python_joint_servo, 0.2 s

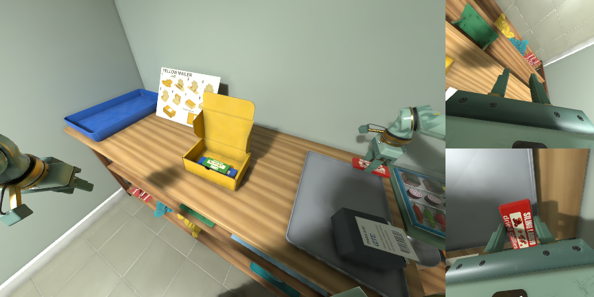R joints 107 77 -118 57 -102 87 -95, 432 -668 70, 1 0 -100, 75 -66 1, 54. L joints 112 72 -105 121 102 -85 73, 486 326 154, 33 -3 -94, 7 100 -1, 40. Torso joints 277. Base. Head -13 42. Camera 173 -18 518, 72 -16 -68, -22 -98 0
right.servo_j([1.868, 1.336, -2.051, 0.998, -1.784, 1.517, -1.665])
right.gripper.move(0.054)
left.servo_j([1.960, 1.252, -1.834, 2.117, 1.775, -1.477, 1.268])
left.gripper.move(0.040)
torso.move(0.277)
base.move(0.000, 0.000, 0.000)
head.move(-0.219, 0.742)

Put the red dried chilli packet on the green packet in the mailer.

right.servo_j([2.026, 1.385, -2.038, 1.120, -1.954, 1.697, -1.647])
right.gripper.move(0.051)
base.move(0.000, 0.000, 0.001)
